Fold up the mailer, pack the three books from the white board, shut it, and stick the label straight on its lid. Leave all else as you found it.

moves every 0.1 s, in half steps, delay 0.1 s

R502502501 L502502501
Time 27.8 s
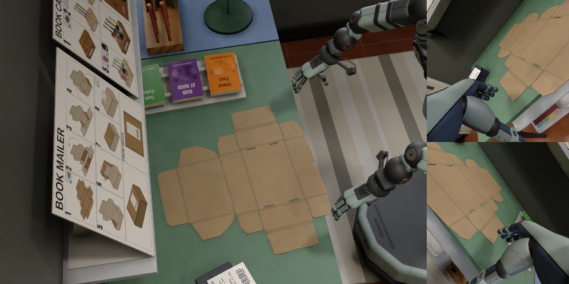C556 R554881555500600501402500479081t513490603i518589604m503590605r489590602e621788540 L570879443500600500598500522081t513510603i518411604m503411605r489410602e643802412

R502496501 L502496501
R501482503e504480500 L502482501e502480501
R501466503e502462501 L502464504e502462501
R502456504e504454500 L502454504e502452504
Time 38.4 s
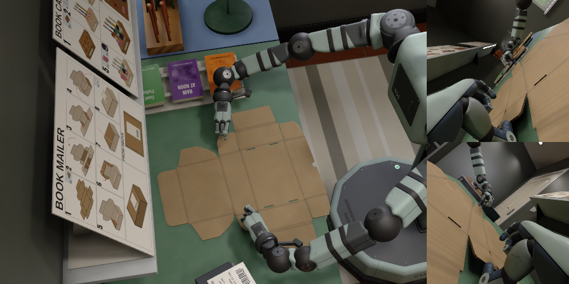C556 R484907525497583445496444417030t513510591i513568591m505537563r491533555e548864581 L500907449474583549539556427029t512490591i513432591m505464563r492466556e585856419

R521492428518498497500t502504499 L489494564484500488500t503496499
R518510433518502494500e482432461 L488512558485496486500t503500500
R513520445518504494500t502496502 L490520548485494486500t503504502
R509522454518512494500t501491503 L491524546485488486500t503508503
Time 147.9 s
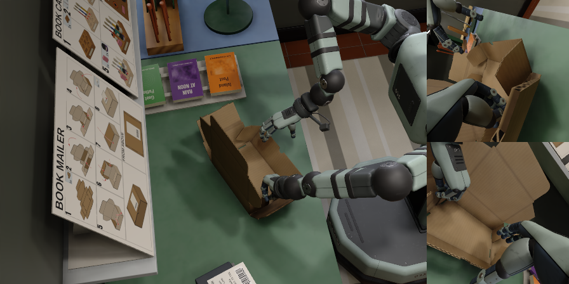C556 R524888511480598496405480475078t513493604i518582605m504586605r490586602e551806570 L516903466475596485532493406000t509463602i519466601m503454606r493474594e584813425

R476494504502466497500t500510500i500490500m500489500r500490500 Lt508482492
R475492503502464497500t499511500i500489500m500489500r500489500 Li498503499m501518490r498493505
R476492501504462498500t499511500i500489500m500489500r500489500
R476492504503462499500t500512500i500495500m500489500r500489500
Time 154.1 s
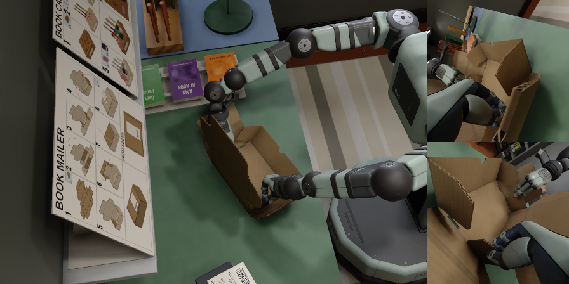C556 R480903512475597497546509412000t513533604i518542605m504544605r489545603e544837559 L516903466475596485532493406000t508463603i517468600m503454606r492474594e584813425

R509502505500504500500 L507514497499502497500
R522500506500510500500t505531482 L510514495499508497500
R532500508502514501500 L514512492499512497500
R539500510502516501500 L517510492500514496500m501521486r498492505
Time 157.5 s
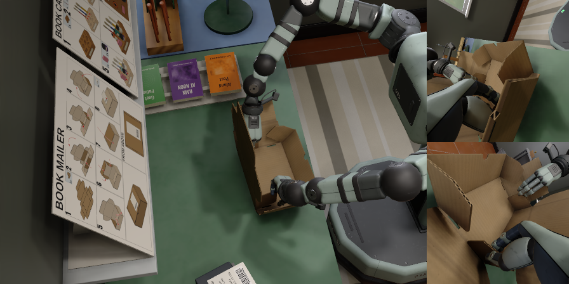C556 R503904518474596505515509402000t512530604i517539604m506540604r489542601e548820586 L522896463473596493504494400031t511481604i518445604m503430606r490447598e588809422

L494466522516472493500t501511500i500488500m500494500r500489500
L491478525519468493500r498503503
L491480525519468493500
L493482524520468491500r499508502
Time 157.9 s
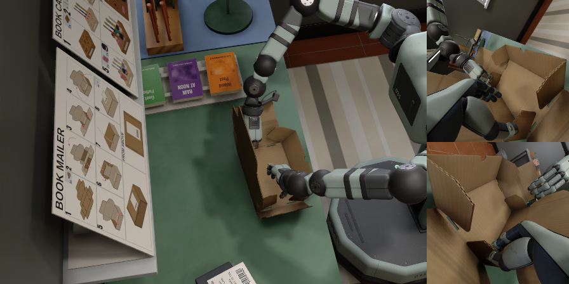C556 R503904517474596505516509402000t512530604i517539604m506541604r489542601e547820585 L521886468479598500525505403055t513494604i518427605m503426605r490420601e592807419

L491480525520468491500
L491480525517468492500
L491480525517466492500
L492480528518466494500
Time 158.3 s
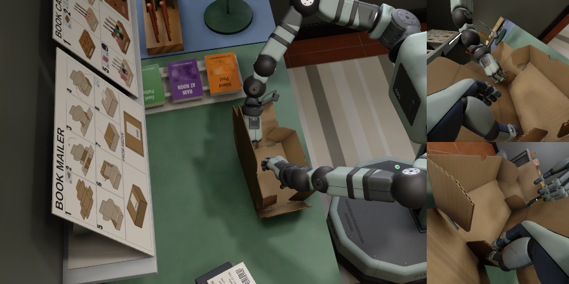C556 R503904517474596505516509402000t512530604i517539604m506541604r489542601e547820586 L520882474485598509548515414057t513495604i518427605m503426605r490426602e593808417

L490480531517466499500
L488480539515466502500
L486482545513464506500
L486482550509464508500
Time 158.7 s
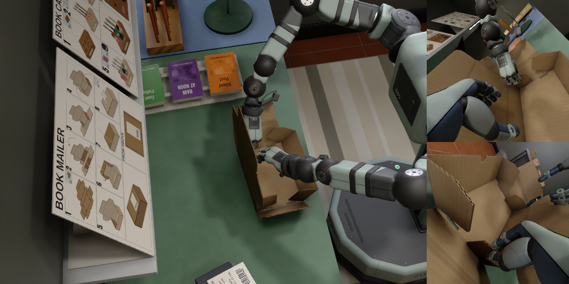C556 R503904517474596505516509402000t512530604i517539604m506541604r489542601e547820586 L518878480483597516566523429057t513495604i518427605m503426605r490426602e593808417

Rr501497499 L485482552508464510500e483488527
L484482553507464511500
L481484550507466511500
L464486536506466509500
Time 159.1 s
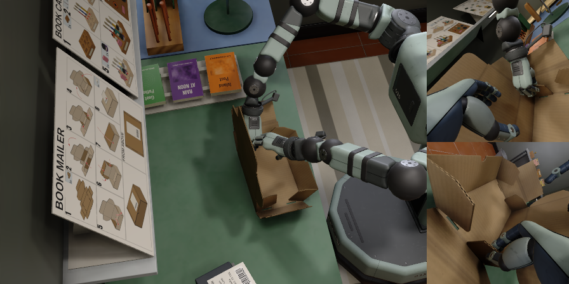C556 R503904517474596505516509402000t512530604i517539604m506541604r490542601e547821586 L514873491472595516581532451057t513495604i518427605m503426605r490426602e590806423

L444496519504466505500
L429504505501466503500
L424510498499468502500
L426520494500472500500
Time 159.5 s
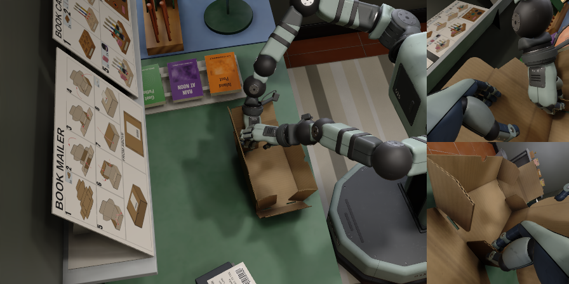C556 R503904517474596505516509402000t512530604i517539604m506541604r490542601e547821585 L503871496464593511589537473057t513495604i518427605m503426605r490427602e582804436

L435530491500476500500r499497501
L476532485499476497500
L524530480499476494500r499496501e496504507
L565528474501476491500r499497500
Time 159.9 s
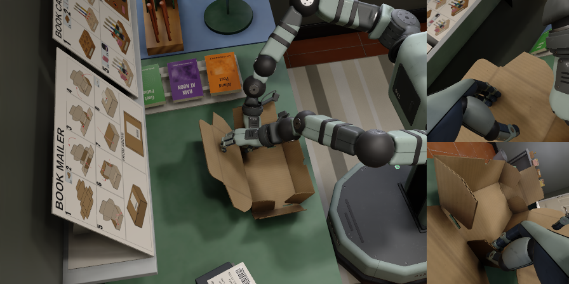C556 R503904517474596504516509402000t512531604i517540604m506541604r490542601e547820585 L493876494464593503593536493057t513495604i518427605m503426605r490426602e576808446

L589530470502476489500
L598528471500476488500
L600526475500478488500r500501500
L601526473501478487500
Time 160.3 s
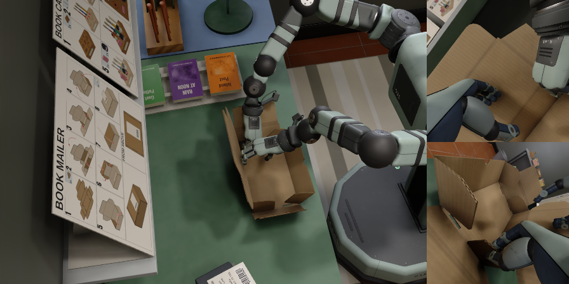C556 R503904517474596505515509402000t512531604i517540604m506541604r490542601e547820586 L511882487470596498595530510057t513495604i518427605m503426605r489424602e578805444

L599528472501476487500
L588526475500478488500
L568520481498484492500e509470531
L540512489499490494500e510472525
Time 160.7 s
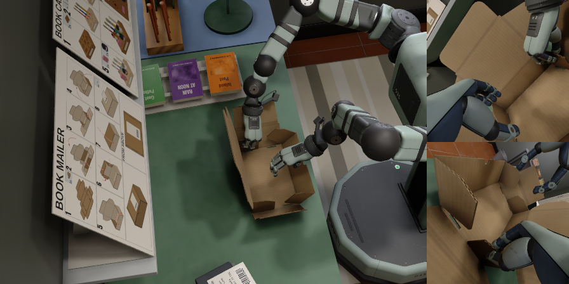C556 R503904517474596505515509402000t512531604i517540604m506541604r490542601e547821586 L529886482477597496594523524057t513495604i518427605m503426605r489425602e578802447

L515506495
hold
hold
hold
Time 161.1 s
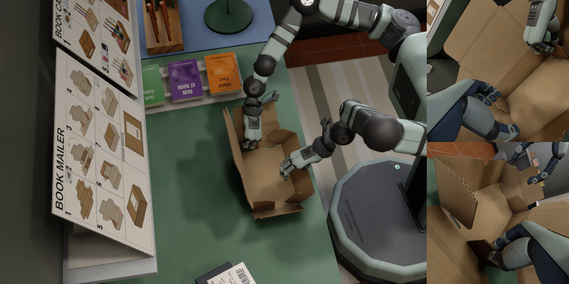C556 R503904517474596505515509402000t512531604i517540604m506541604r490542601e547821586 L534888480480598494594521528057t513495604i518427605m503426605r489425602e579799451

hold
L503502502
L505500503
Rt506532483i498482490r501497498
hold
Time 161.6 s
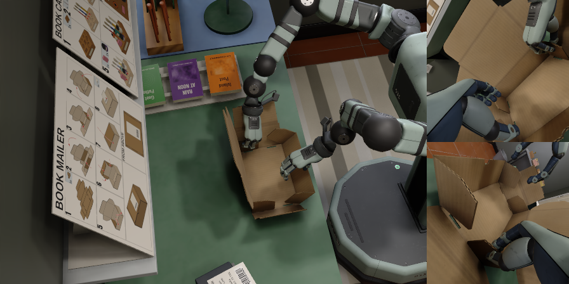C556 R503904517474596505515509402000t512531604i517540604m506541604r490542601e547821586 L534887481480598494594521528057t513495604i518427605m503426605r489425602e579799451

L500504500
hold
Lt500501500i500498500
Rr500498499 Lt500508500i500489498m500495499r500499499
Lt500521497i500476493m500484497r500489498
Lt500530489i500473490m500475493r501480495
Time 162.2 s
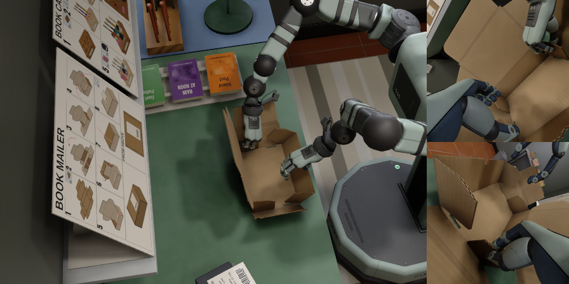C556 R503904517474596505516509402000t512531604i517540604m506541604r490542601e547821586 L534887481480598494594521528066t513500604i518420604m503423604r489425602e579799451

Lt499526486i500476487m500470487r501473490
Lt500517487i500485490r500475488
Lt500507493m500488492
Lm500496497r500491494
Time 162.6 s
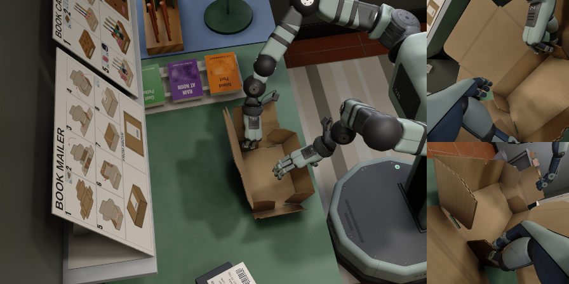C556 R503904517474596505515509402000t512531604i517540604m506541604r490542601e547821586 L534887481480598494594521528081t512528592i518393592m503394594r490398593e579799451

Lt500501499
R501522506 L506514499499500502500e500494512
R501526506 L514536497498498508500e491496549
R501528506 L513558494496496514500e481508585
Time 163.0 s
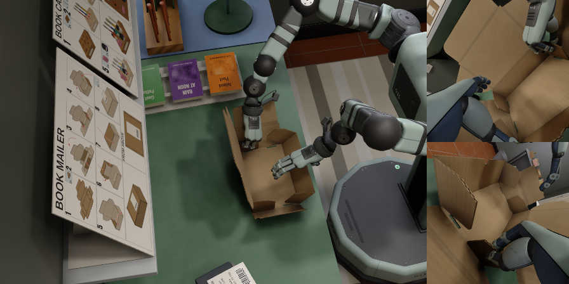C556 R503904517474596505515509402000t512531604i517540604m506541604r490542601e547821585 L535889480479597494593522528081t512531589i518390590m503390591r490389588e578799456

Rt505534482i498483491r500499500 L502570489495494516500e471536593
L486560489495496516500
R501528506 L471532489
L465504488501498503500
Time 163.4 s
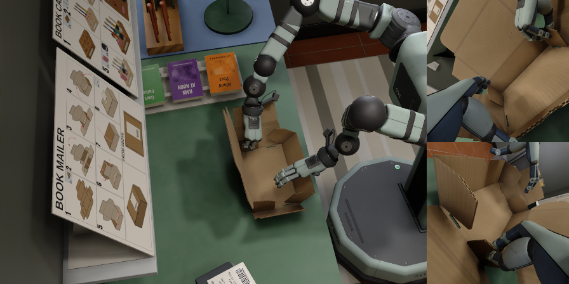C556 R503904517474596504516509402000t512531604i518540605m506541604r490542601e547821585 L534901479469594490590533529081t512531589i518390590m503390591r490389587e573808469

L464490485501494498500t501500500
L466488483501490494500
L468492480505488489500
L468496476507490485500
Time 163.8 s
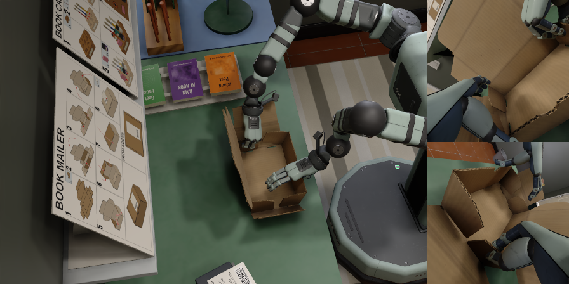C556 R503904517474596504515509402000t512531604i518540605m506541604r490542601e547821585 L527899476472595489589530534081t513531589i518390590m503390591r490389587e574805462

L469500474508492484500
L474504477506492487500
R503528507
hold
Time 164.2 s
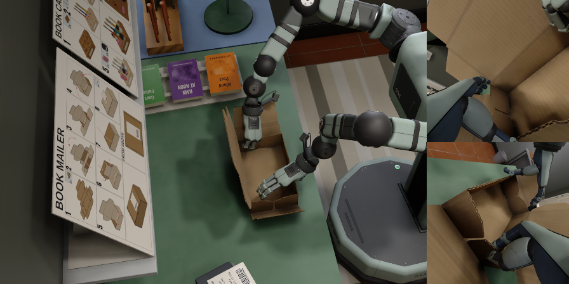C556 R503904517473596504515509402000t512531604i518540605m506541604r490542601e547821585 L522898471482598492589520541081t513531589i518390590m503390591r490389587e575804456

Lt499500500
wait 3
L497504498t500499500
hold
hold
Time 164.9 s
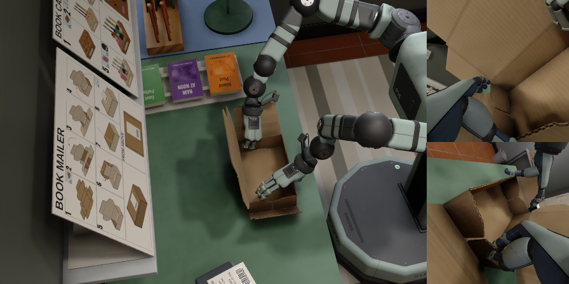C556 R503904517473596504515509402000t512531604i518540605m506541604r490542601e547821585 L521898471482598492589520541081t512531589i518390590m503390591r490389587e575804456

hold
L494514494505500489500t500499501
L489524491511502479500
L488528488513502475500
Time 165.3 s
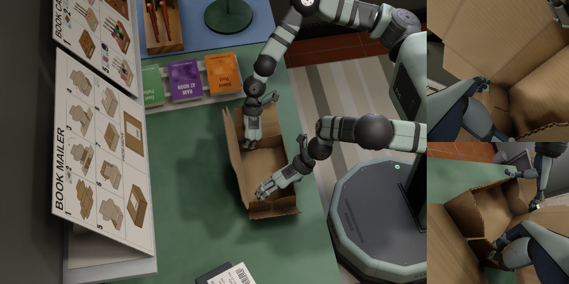C556 R503904517473596504515508402000t512531604i518540605m506541604r490542601e547821585 L521900471488599494590514542081t512531588i518390590m503390591r490389587e575804454

L488528488512502477500
L493526493508502484500
Lt501500501m499503505
L499524497504500490500m499505507
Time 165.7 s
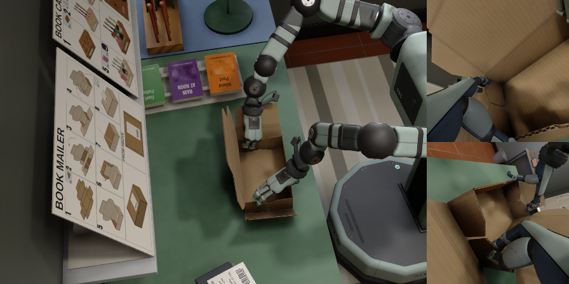C556 R503904517473596504515508402000t512532604i518541605m506541604r490541601e547821585 L520901469497600499591504541081t512531589i518390590m504385586r490389587e576806449

L499524497m499506508
Rt504525488i498486493m498494497r500499499 Lt502500500m499507508
R503526507t501509497i499495498m499498499r500499500 Lm499508508
R503524507t500499500i499500500m501500500r500501500 Lm498509508
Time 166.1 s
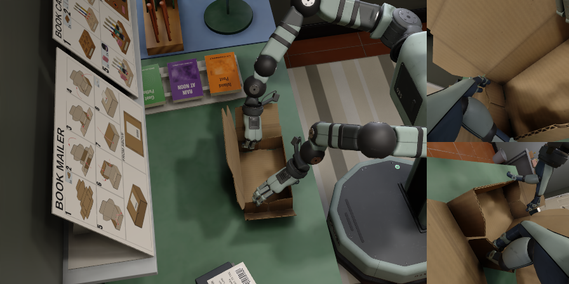C556 R503904517473596504515508402000t512531604i518541605m505541604r490541601e547821585 L520901469496600499591504541081t512531589i518390590m504386587r490389587e576806449

R501518506m502501500 Lm498509509
R501510503t501499500i501500500r500502500 Lm498510509
R497500501t501499500i501500500m500500499
R500496500t500497500i500504501m500502500r500503500 Lm497515510
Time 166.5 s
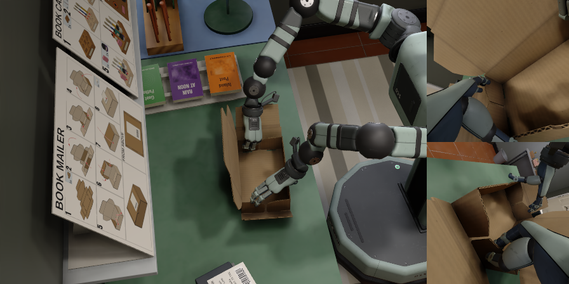C556 R503905517475597505516509402002t512529604i518544606m507543605r490543601e547821585 L518901469495600499591505540081t513531589i518390590m505382587r490389587e576806449

R500494500t500494500i500508499m501508500r500508501 Lt501500499m497517511
R500492500t500492500i500515498m500512500r500511501 Lm497518511
R503482499t501490500i500515498m498513500r500513501 Lm497520511
R506466499t501489500i500514499m498511500 Lt501500500m497521512
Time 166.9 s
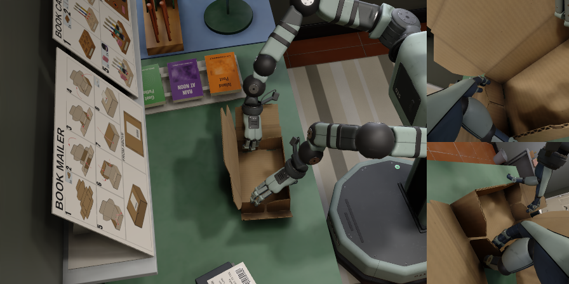C556 R503903517475597505515509402017t512523604i518553605m507553605r490552602e547820585 L518901469496600499591505540081t513531588i518390590m504382587r490389587e576805449

R509448501498502499500t500489501i500511501m499510501r500510500 Lt502500500m497523512
R511438505495504497500t500488500i500510501m498512501r500511500e519470530 Lm497524512
R513446510486510492500t500488500i500510501m498512501r500512500 Lt501500501m497525512
R513460517480516487500t500492500i500507500m499509500r500511500 Lm497526512
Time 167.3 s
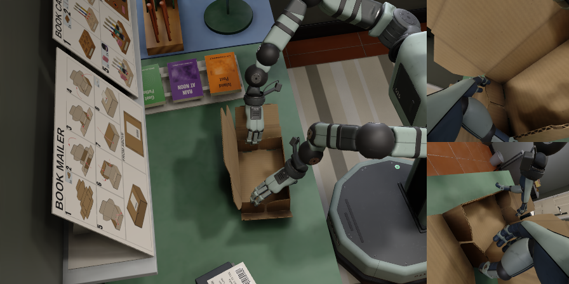C556 R506890518477597501512504401049t512508605i518570606m504569606r490567602e551814591 L518901469495600499592505540081t514531588i518390590m504383588r490389587e576806449

R512468522475518487500t500497500 Lm497527512
R512470522475518487500 Lm497528511
R513472520473520486500m500501500 Lm497529511
R512472519473520486500 Lm497529511
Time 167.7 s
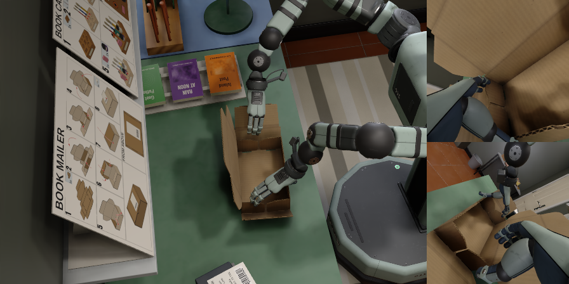C556 R509883522486598485497484401056t512505605i518573605m504574605r490574602e556817605 L518901469495600498591505540081t513531589i518390590m504385588r490389587e576805449

R511476523475520487500 Lm497530511
R511482532477520488500 Lt500499500m497530511
R510494548477522491500 Lm498531511
R509508566481524493500 Lt499499500m498531511
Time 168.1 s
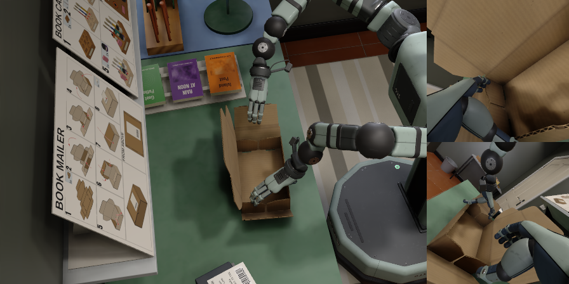C556 R512878529490595469480468408056t512505605i518573605m504574605r490574602e564822618 L518901469495600498592505540081t514531589i518390590m502387589r490389587e576805449

R506524579488522497500
R503534584492520502500
R500540587493520503500
R500540587494518501500 Lm500528510
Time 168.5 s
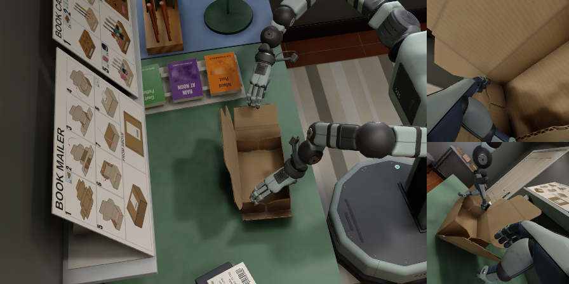C556 R512884547485592463465460415056t512505605i518573605m504574605r490574602e577831631 L518901469495600498591505540081t513531588i518390590m502389589r490389587e576805449

R502536577497516501500
R501528559497514501500
R501518533 Lm500527511
hold
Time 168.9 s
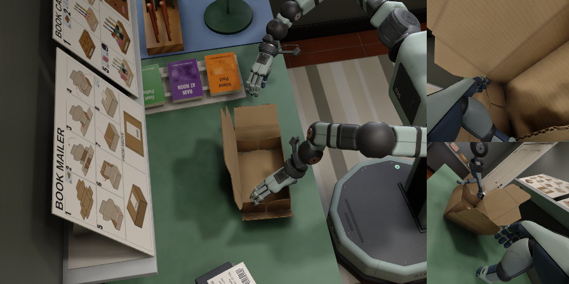C556 R513889560481591462458458420056t512505605i518573605m504574605r490574602e586836637 L518901469495600498591505540081t513531588i518390590m502389590r490389587e576805449

Lm500527511
hold
Lm500526510
Lt499499501
R499502494 Lm501526510
R497502493
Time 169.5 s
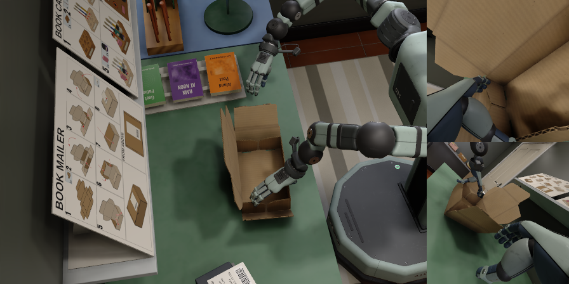C556 R513890560481591462458458420056t512505605i518573605m504574605r490574602e585836637 L518900469495600498591506541081t513531589i518390590m503389590r490389587e576805449

Lt500499501
hold
hold
R497518475495496504500
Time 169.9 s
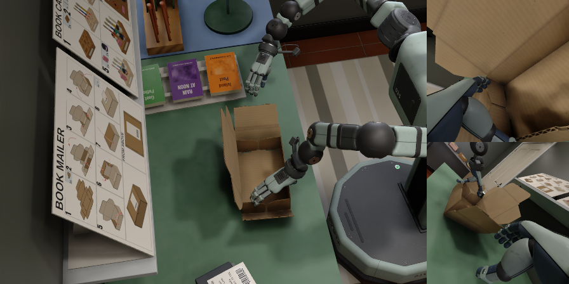C556 R512890560481591462458458420056t512505605i518573605m504574605r490574602e585836636 L518900469495600498591506541081t513531589i518390590m503389590r490389587e576805449

R494532452490492505500
R493532442487490506500
R494522440483488508500 Lm500525511
R497502440477486511500e466518479
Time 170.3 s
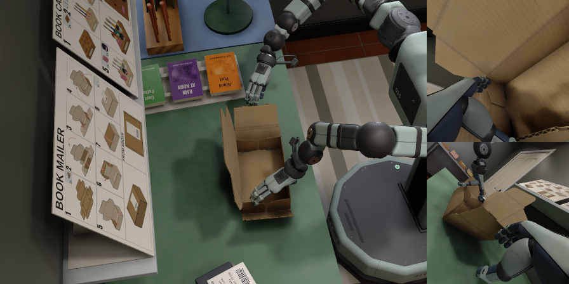C556 R511895549480586453466448421056t512505605i518573605m504574605r490574602e576836631 L518900469495600498591506541081t513531589i518390590m503389590r490389587e576805449

R497484440472482511500
R497478440474476508500
R495478436480470506500
R494484430483466504500 Lt499500500
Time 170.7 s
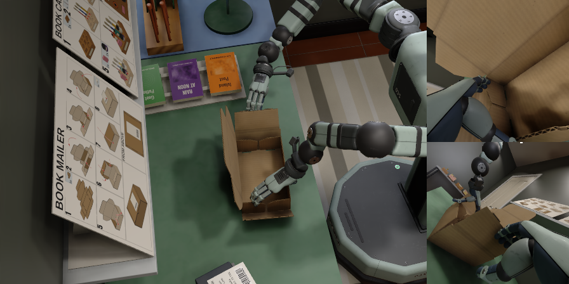C556 R511890535485574435483433428056t512505605i518573605m504574605r490574602e567840624 L518900469494600498591506541081t513531589i518390590m503389591r490389587e576805449

R494492430485466502500
R491502434487466502500 Lm500525510
R493508439493468500500i500501500
R497516444507478500500
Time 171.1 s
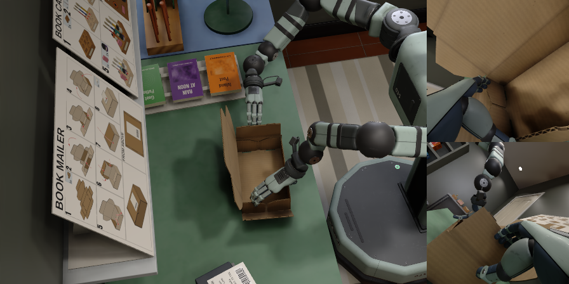C556 R509889522501568427501427432056t512505605i518573605m504574605r490574602e556845611 L518900469494600498591506541081t512531589i518390590m503389591r490389587e576805449

R502524447523490500500
R503524457532498501500i500502500
R504524467537500501500
R501526475540500504500 Lt501500500
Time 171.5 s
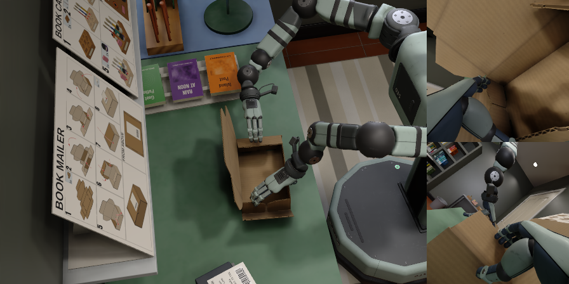C556 R510894514504581442505442419056t512505605i518574605m504573605r490574602e551838602 L518900469494600498591506541081t512531589i518390590m503389591r490389587e576805449

R501528479540500504500i500499500
R501528484540502504500i500499500m499502500e490452463
R501530487538502502500 Lm500525509
R501522491523500500500
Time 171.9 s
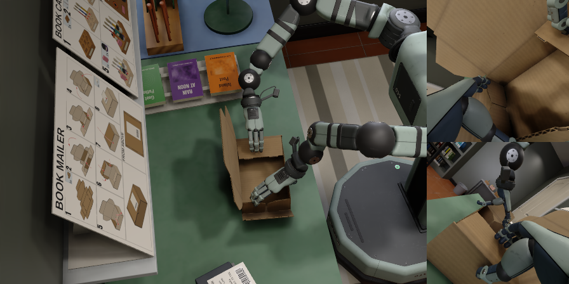C556 R510899512502594467506467406057t512504605i518574605m503574605r490574602e548829594 L518900469494600498591506541081t513531589i518390590m504389591r490389587e576805449

hold
R499508497503500499500m500500501
hold
Rm500499501
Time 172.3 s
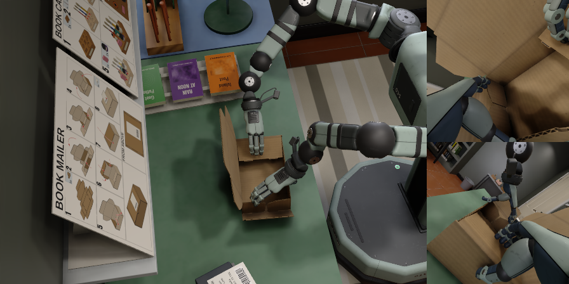C556 R510900512502596471506470405058t512504605i518573605m503575605r490574602e548828593 L518900469494600498591506541081t513531589i518390590m504389591r490389587e576805449

Ri500499500r500498500
R501510498507500500500t501500500i500495500m500495500r500495500 Lm499525509
R500514500512500500500
R499520502512500500500i500499500m501498500r500495500
